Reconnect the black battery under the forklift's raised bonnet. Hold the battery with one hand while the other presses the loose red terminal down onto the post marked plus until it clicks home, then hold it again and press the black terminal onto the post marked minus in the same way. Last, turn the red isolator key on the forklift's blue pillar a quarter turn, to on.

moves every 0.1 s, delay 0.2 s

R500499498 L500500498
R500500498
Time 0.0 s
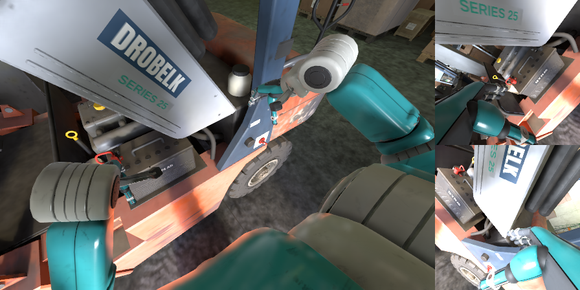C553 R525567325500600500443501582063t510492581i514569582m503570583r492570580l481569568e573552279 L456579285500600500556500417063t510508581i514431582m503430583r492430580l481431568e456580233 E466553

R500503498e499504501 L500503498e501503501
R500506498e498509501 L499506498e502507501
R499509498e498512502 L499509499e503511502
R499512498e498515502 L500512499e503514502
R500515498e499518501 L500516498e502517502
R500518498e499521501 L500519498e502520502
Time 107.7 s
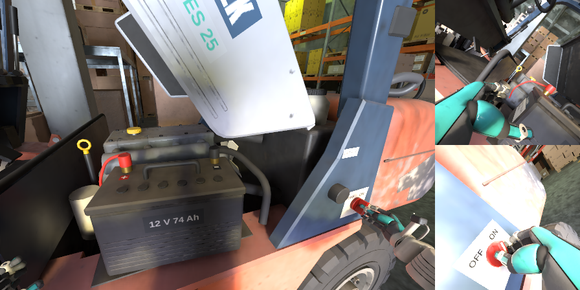C520 R596578344449490585583518552004t512526582i512541581m500539582r492537579l482539572e580571256 L435561289547492588588499453055t510502583i514436583m502437583r492437581l482436570e429584201 E480520

R499500499499503525500
R499500499498504525500t499529480r500498500
R499500499497504524500
R499500499497503519500
R499499499498501512500t502531479i501491496m504488494r501495498
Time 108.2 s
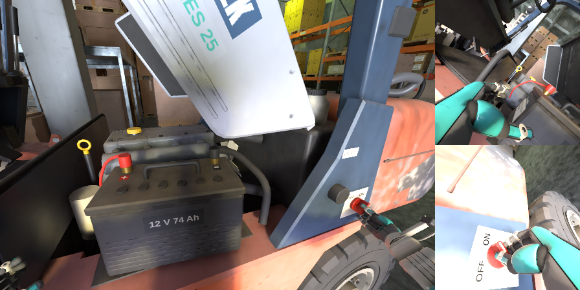C520 R597579344463471589568557546004t511525582i513540581m500539582r492537580l482539572e581569255 L435561289547492588588499453055t510502583i514436583m502437583r492437581l482436570e429584201 E480520

R499499499500500506500
Ri500493497m501489495
R499499499m497493497
hold
Rt501522489i500495498m500494498r501496498
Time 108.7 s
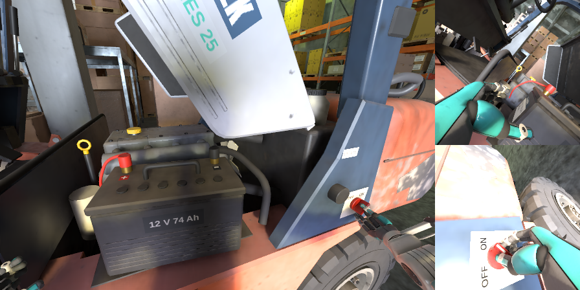C520 R597579344472468590557571543005t509524582i514538580m506539582r492539580l482539572e582567254 L435561289547492588588499453055t510502583i514436583m502437583r492437581l482436570e429584201 E480520

Rt500506498i500499499m501498499r500499500
Rt500498500i501501500m501501500r500501500l500502500
R499499499501500499500t500497500i500503501m501503500r500504500l500504500
R500499497501500498500t500492499i500507501m501507500r500507500l500508500
R500499493501500498500t500485499i500514502m500512500r500511500l501511500
R501501486t500488500i500511501m499510500r500511500l500510500
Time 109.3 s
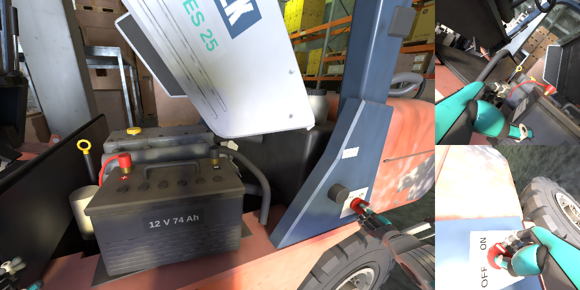C520 R596579344472468590557570543010t509521582i514540581m505541583r492541580l482541572e582568254 L435561289547492588588499453055t510502583i514436583m502437583r492437581l482436570e429584201 E480520

R504502476t501494500i500505501r500506500l500507500
R507503466500500499500m498501500
R509504457m498500500
R510503455i500501500
R509501463i500501500e504492470
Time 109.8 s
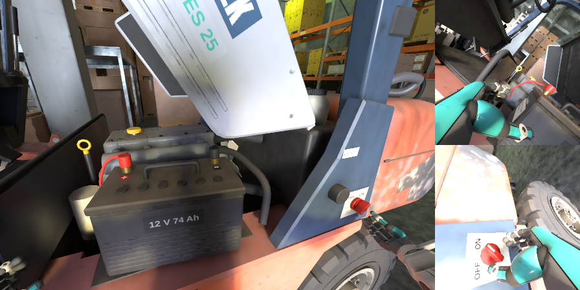C520 R598580335471468590558569543034t510509582i514552583m504553583r492553580l482554572e584569245 L435561289547492588588499453055t510502583i514436583m502437583r492437581l482436570e429584201 E480520

R506500475e503491481
R502500488e502495492
R500500496e501499500
Re500501501
hold
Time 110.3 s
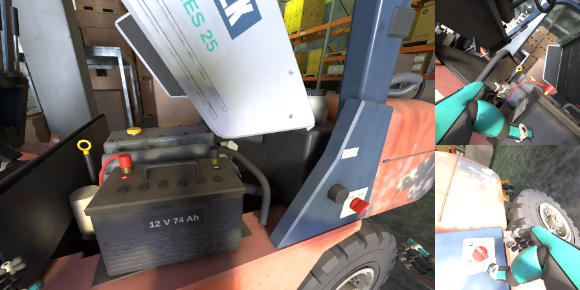C520 R602582319471468590558569543034t510509582i514553583m503553583r492553580l482554572e586566231 L435561289547492588588499453055t510502583i514436583m502437583r492437581l482436570e429584201 E480520

hold
hold
hold
R500499499
hold
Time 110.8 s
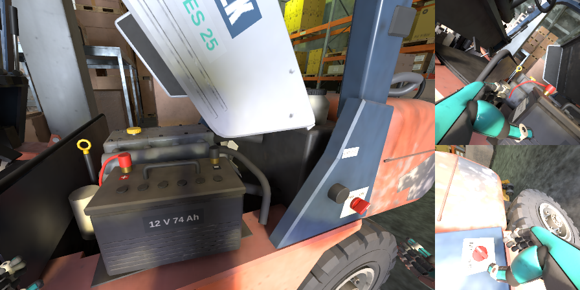C520 R602581319471468590558569543034t510509582i514553583m503553583r492553580l482554572e586566231 L435561289547492588588499453055t510502583i514436583m502437583r492437581l482436570e429584201 E480520

hold
hold
hold
hold
hold
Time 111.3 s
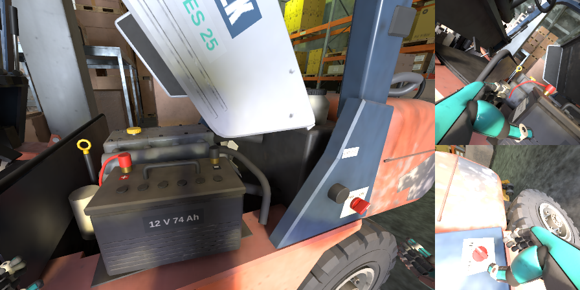C520 R602581319471468590558569543034t510509582i514553583m503553583r492553580l482554572e586566231 L435561289547492588588499453055t510502583i514436583m502437583r492437581l482436570e429584201 E480520

done
